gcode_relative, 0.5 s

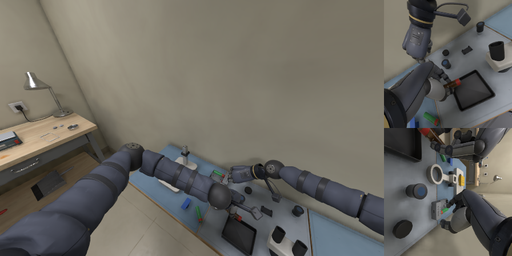R 598 -80 87, 55 15 -82, -39 92 -9, 21, tips 15 22 124, 15 73 125, 7 43 74, -10 40 66, -21 39 60. L 421 -75 95, -17 -14 -97, -94 33 12, 3, tips 15 -34 124, 16 -60 125, 7 -45 62, -10 -43 56, -22 -42 50. Camera 136 23 677, 80 23 -55, 27 -96 0

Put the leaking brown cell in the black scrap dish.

T1 G91 G1 X-86.2 Y-36.7 Z52.9 A0.0 B0.0 C0.0 S21.5
T2 G91 G1 X-36.4 Y-28.5 Z-33.2 A0.1 B0.0 C-0.5 S0.0
